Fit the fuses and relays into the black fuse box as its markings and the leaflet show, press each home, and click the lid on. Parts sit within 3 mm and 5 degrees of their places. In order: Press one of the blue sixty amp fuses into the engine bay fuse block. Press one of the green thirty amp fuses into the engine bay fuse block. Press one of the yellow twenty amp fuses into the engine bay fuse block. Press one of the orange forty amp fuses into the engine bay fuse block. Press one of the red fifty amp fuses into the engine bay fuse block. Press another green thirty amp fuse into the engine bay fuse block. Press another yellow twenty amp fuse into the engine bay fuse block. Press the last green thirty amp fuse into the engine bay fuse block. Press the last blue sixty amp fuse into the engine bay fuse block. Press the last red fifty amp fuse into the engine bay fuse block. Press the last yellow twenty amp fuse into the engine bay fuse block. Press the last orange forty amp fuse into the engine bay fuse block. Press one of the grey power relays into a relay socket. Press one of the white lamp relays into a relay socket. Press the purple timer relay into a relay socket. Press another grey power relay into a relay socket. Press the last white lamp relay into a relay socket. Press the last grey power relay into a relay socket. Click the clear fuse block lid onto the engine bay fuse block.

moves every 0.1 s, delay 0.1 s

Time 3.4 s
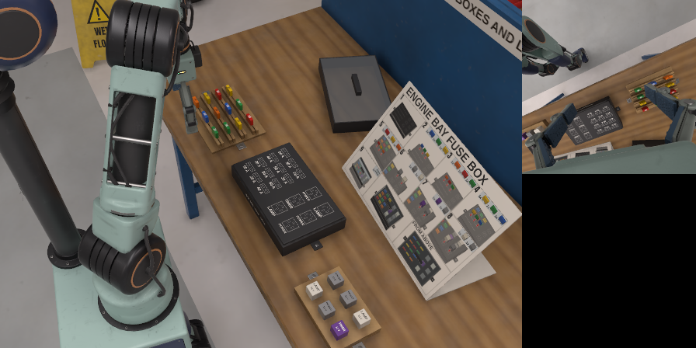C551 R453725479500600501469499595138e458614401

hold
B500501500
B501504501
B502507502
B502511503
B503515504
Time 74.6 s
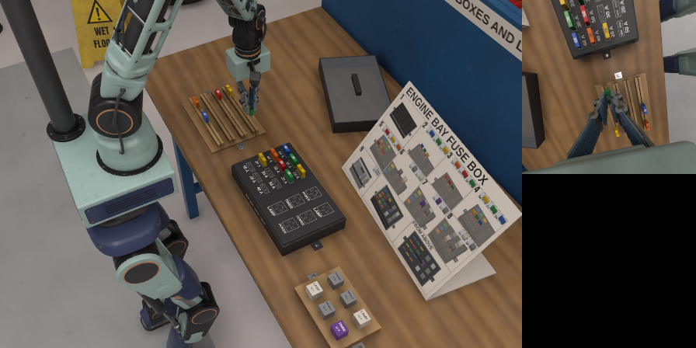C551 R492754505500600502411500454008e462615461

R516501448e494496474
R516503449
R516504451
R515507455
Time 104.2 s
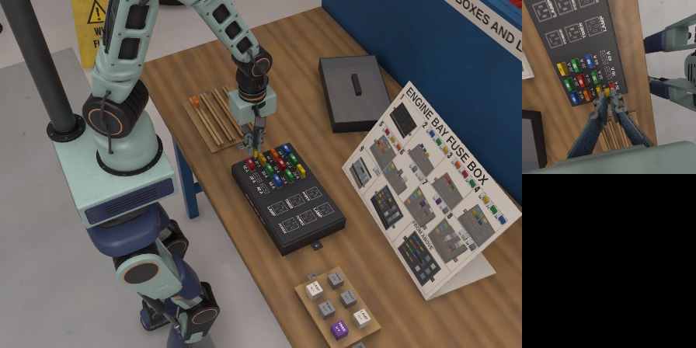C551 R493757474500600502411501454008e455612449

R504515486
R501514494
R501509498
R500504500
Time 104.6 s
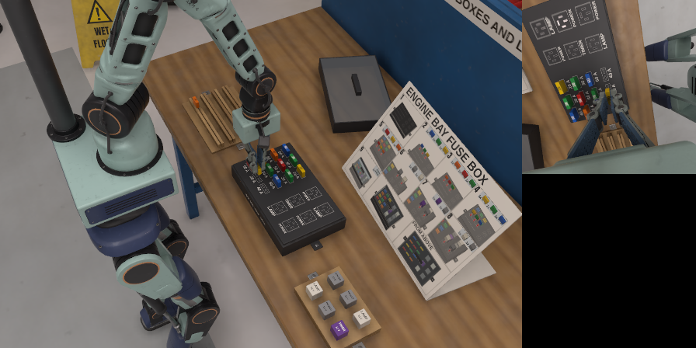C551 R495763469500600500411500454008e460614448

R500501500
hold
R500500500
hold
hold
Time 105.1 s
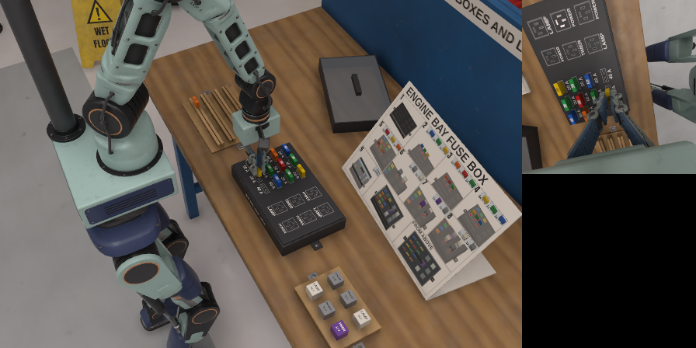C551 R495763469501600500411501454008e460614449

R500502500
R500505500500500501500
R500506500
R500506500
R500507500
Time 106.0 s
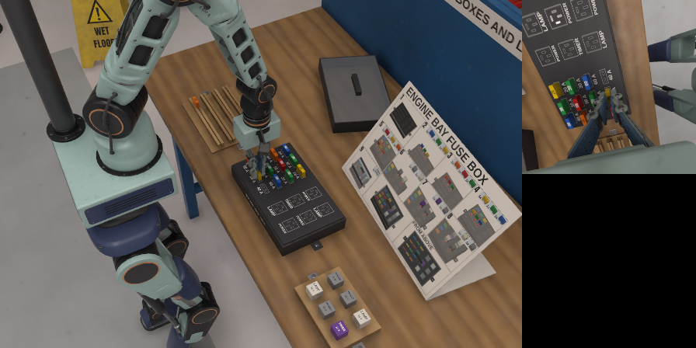C551 R495768469500600500411500454008e466617450

R500508500500500500500
R500506500
R500504500
R500501500
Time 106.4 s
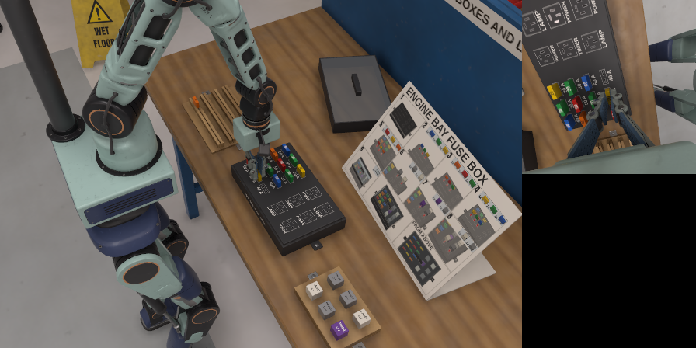C551 R495768469500600500411500454008e466617450

R500499500
hold
hold
R500499500500500500514
hold
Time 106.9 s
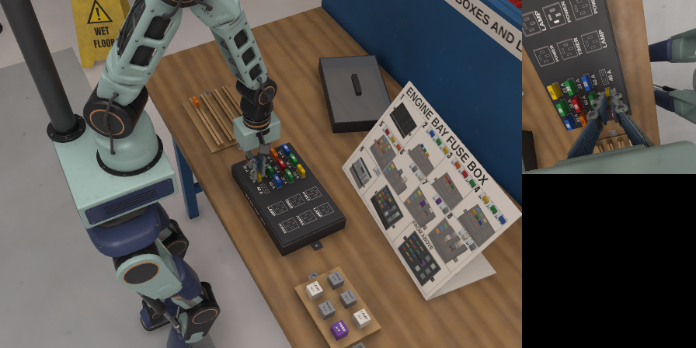C551 R495768469500600500411500454008e466617449

hold
hold
R500499500
R500494500
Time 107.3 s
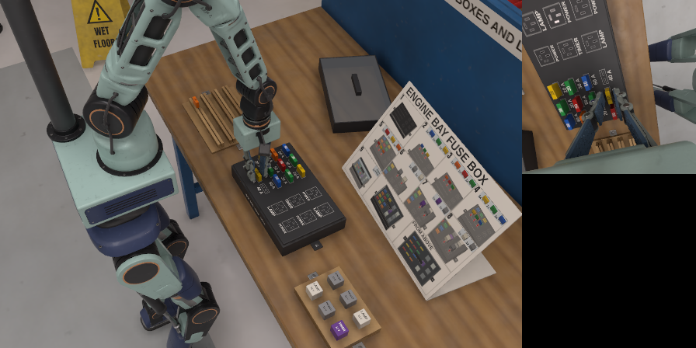C551 R495768469500600500411500454022e465617449

R499488502
R494484509
R488483519
R481487531
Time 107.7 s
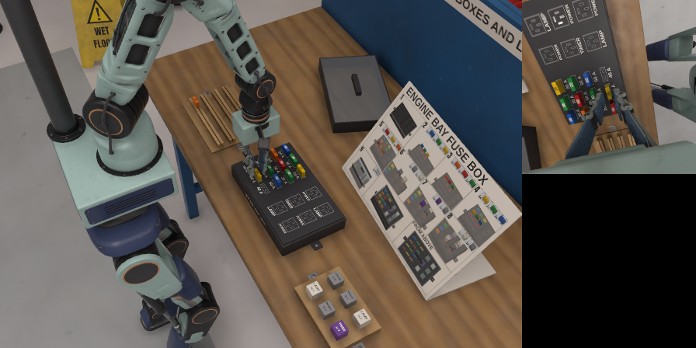C551 R493762472500600500411500454022e458613450

R476492540
R473496544
R472498545
R472499545
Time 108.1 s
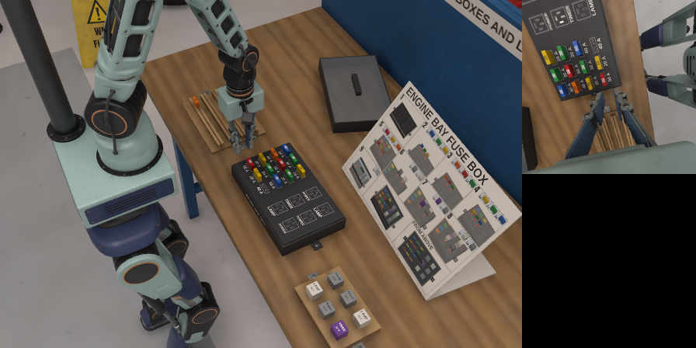C551 R482759489500600500411500454022e453611460

R472500546
R472501547
R472501546
R473501546
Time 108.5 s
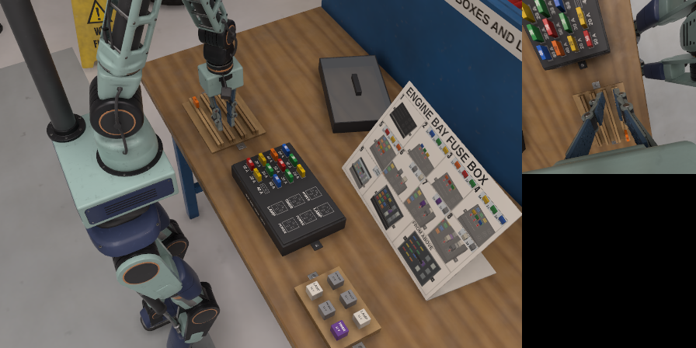C551 R470758509500600499411500454022e452612470

R473502545
R473503545
R474504543
R476506538
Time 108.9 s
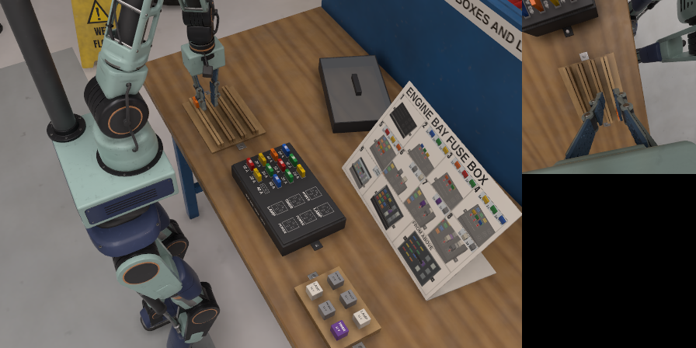C551 R457759530500600500411500454022e453616482

R480509532
R485511524502500500500
R490513517
R495511509
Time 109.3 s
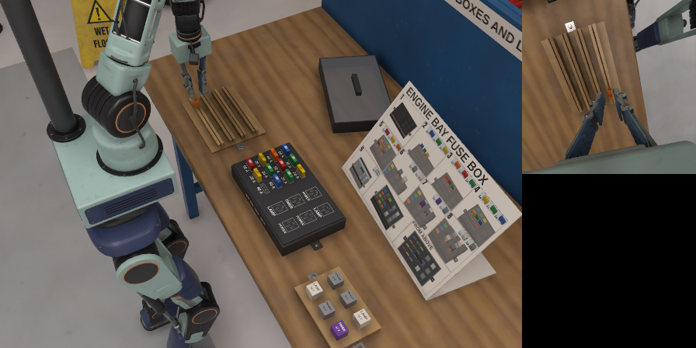C551 R450763541500600500411500454022e454621493

R499509503
hold
hold
R500500499
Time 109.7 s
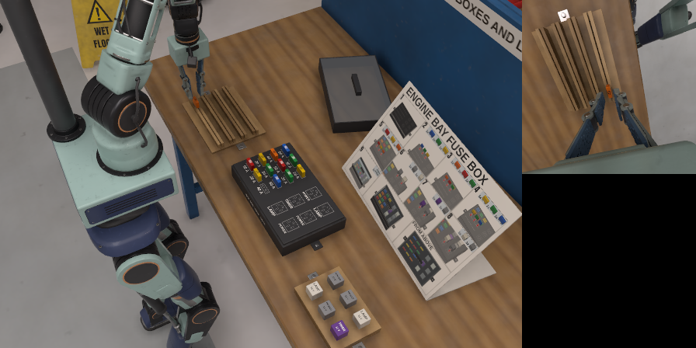C551 R449766542500600501411500454022e454622495

hold
hold
hold
R500507500
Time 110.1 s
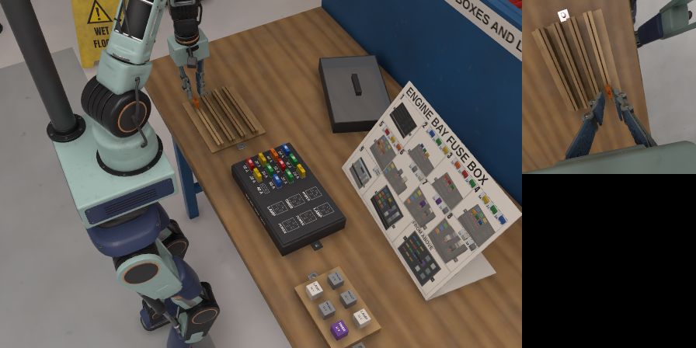C551 R449766542500600501411500454022e454622495

R500514500
R500516501
R499514501
R500511500
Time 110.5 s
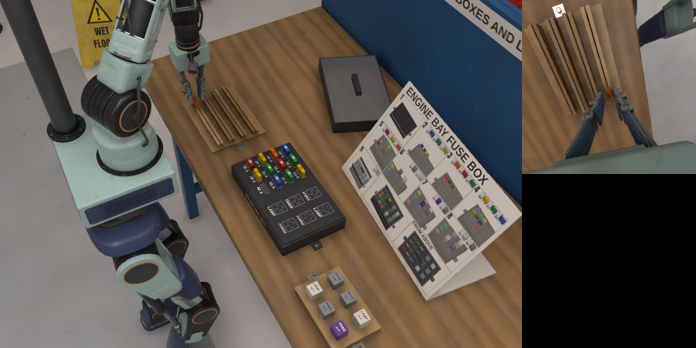C551 R449773542499600501411500454022e455625500

R500507500
hold
hold
hold
R500500500500500500478
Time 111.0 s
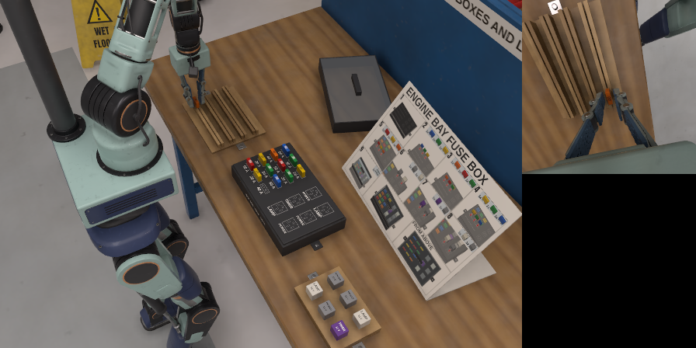C551 R449774542500600501411500454022e455626502

hold
hold
hold
hold
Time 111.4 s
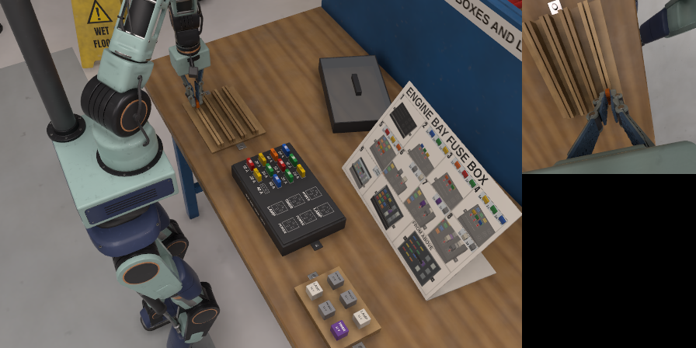C551 R449775542500600501411500454008e455626502

hold
R500497500
R500491500
R500483499
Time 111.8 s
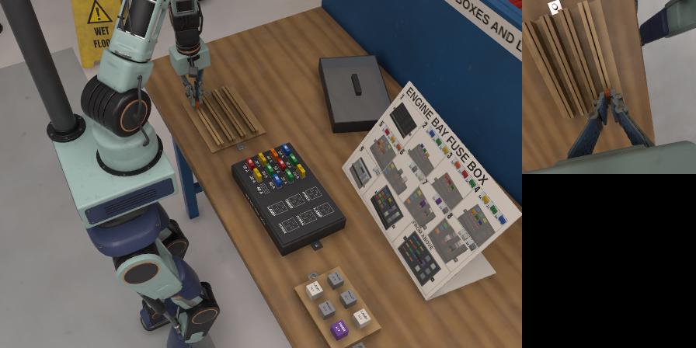C551 R449773542500600501411500454008e455625500

R502475496
R506470489
R513469478
R519473468
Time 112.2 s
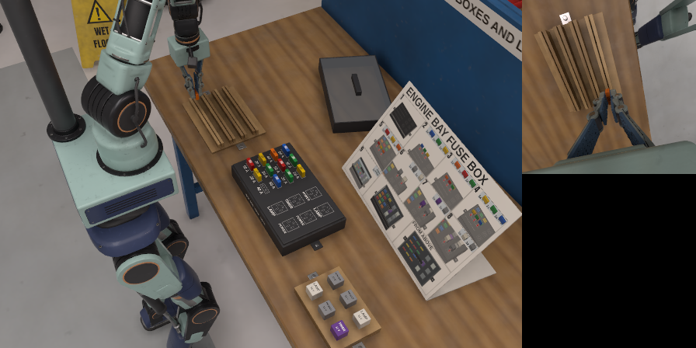C551 R451762539500600502411501454008e453618487

R524480461
R525489458
R526494457
R527497456
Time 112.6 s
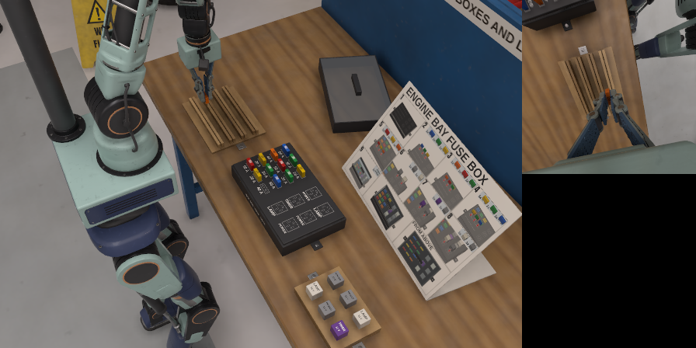C551 R461755522500600502411501454008e449611471

R527499455
R526500456
R526500456
R527499456
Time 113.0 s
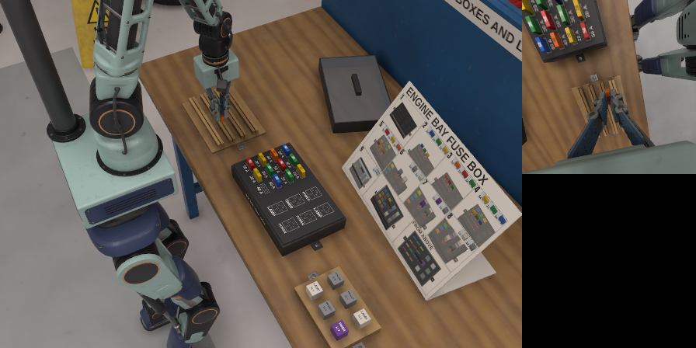C551 R475754500500600502411501454008e447610462

R527499456
R527500457
R527500457
R526501457
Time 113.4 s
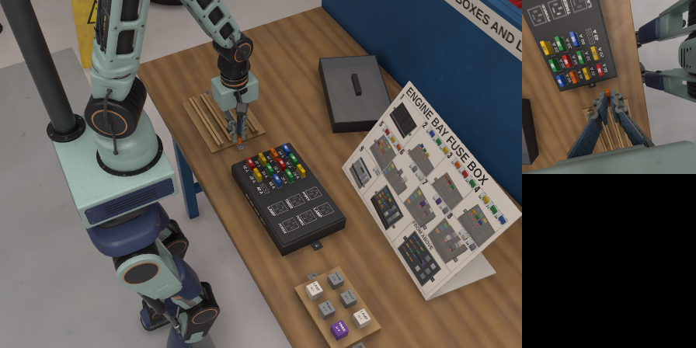C551 R485754484500600502411501454008e447609455

R526503458e512504482
R523506462e515506482
R520509467
R515512475
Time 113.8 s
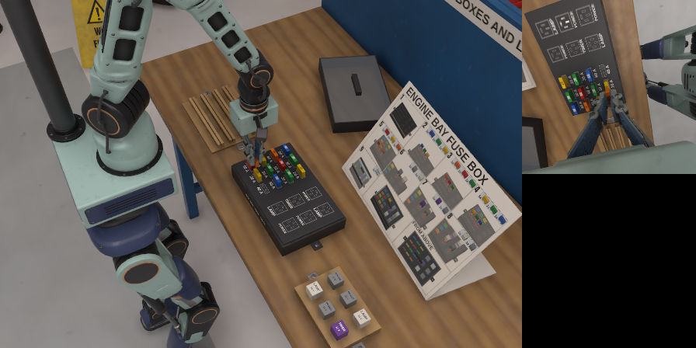C551 R496757465500600502411501454008e453612447

R511515484
R506514492
R502511498
R501507500499500499500
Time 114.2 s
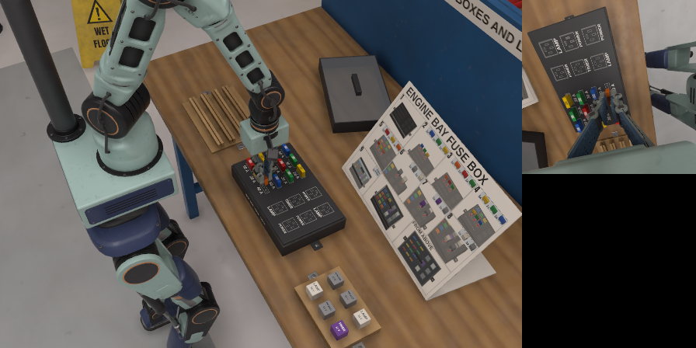C551 R499762460500600501411501454008e461615444

hold
hold
hold
hold
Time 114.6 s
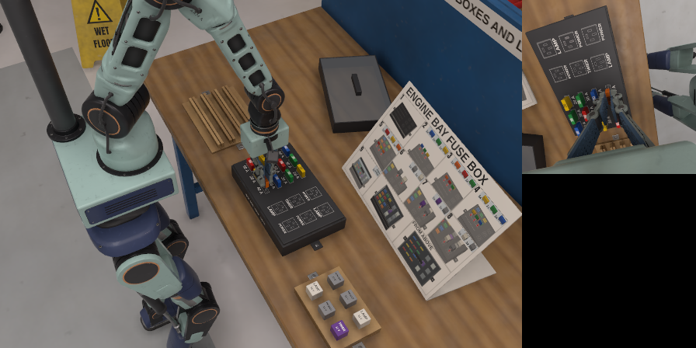C551 R499763460501600500411501454008e461615445

hold
R500502500
R500504499
R501505499
R500506500
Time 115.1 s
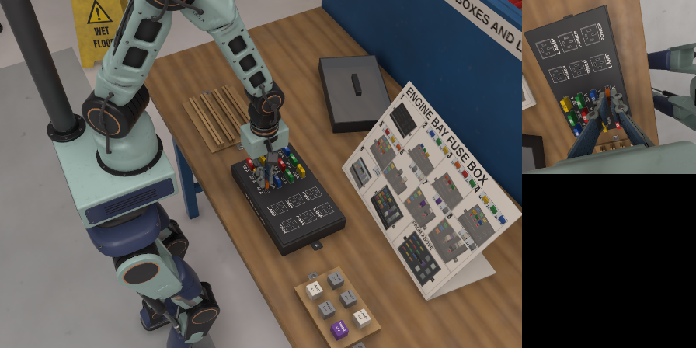C551 R500765460501600501411501454008e463616445

R500507500
R500508500
R500510500
R500510500
